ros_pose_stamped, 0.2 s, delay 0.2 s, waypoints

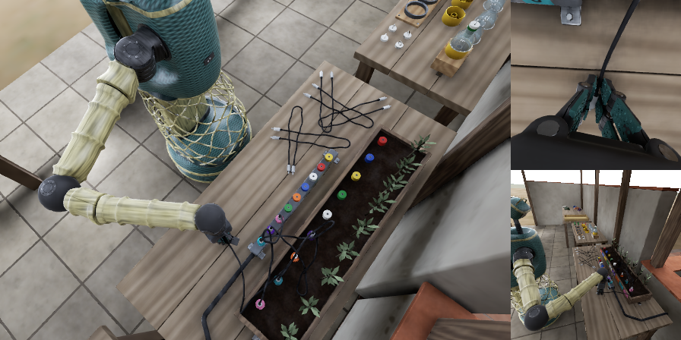R 653 -518 18, 0 0 -100, -29 -96 0, 11. Camera 931 -606 1100, -28 30 -91, 81 59 -5
pose: {position: {x: 0.6534, y: -0.5185, z: 0.0176}, orientation: {x: 0.989, y: -0.147, z: -0.001, w: 0.000}}
gripper: {position: 0.0110}

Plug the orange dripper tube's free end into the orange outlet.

pose: {position: {x: 0.6556, y: -0.5064, z: 0.0601}, orientation: {x: 0.990, y: -0.144, z: 0.002, w: 0.002}}
gripper: {position: 0.0000}
